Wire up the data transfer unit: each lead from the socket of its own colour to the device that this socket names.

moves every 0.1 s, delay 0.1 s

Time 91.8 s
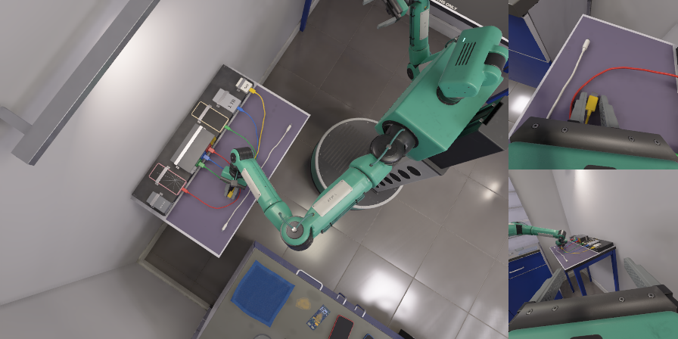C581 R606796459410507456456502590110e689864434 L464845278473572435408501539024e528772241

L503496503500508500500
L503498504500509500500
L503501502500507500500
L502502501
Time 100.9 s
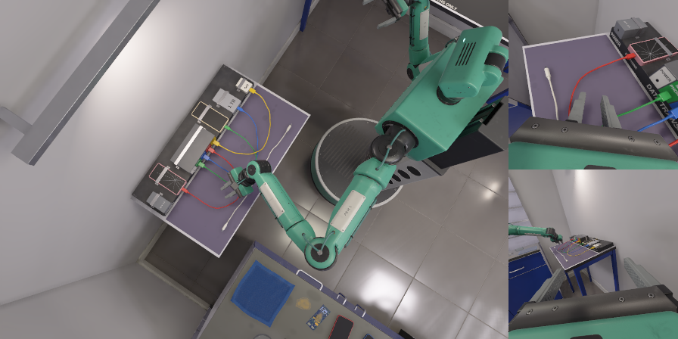C581 R606796458410507456456502590110e688864434 L460833278437569463450501587028e546767225

L506501469500482501500
L506501469500482501500
L507501470500482501500
L506502471500483501500
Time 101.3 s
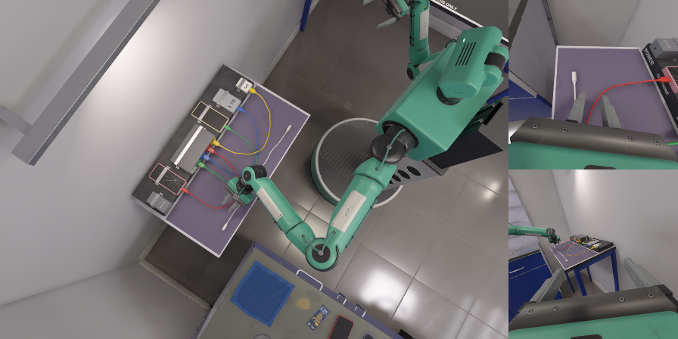C581 R606796458410507456456502590110e688864434 L463834264449568447428501570028e547767225

L505503473499484500500
L503506479499489500500
L501509486500493500500e497504500
L501506493
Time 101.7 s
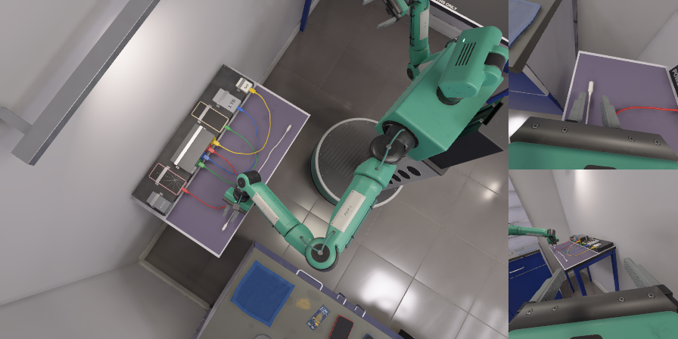C581 R606796459410507456456502590110e688864434 L464836254461567437415501553028e547767225

hold
hold
hold
L496504492500500500495
L492509484
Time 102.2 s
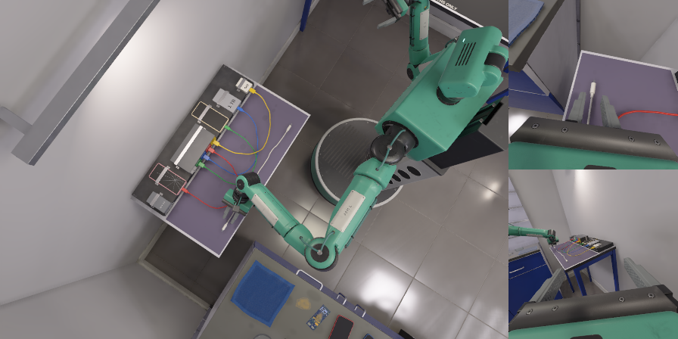C581 R606796459410507456456502590110e688864434 L464837253462568437415501552028e547768225

L492512483
L493512485
L495510490
L498508495
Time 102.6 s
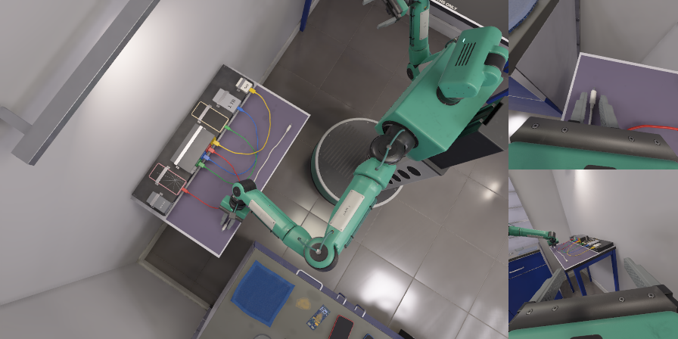C581 R606796458410507456456502590110e688864434 L460843246462568437414501552023e546768225

L500504498
hold
L501500500
hold
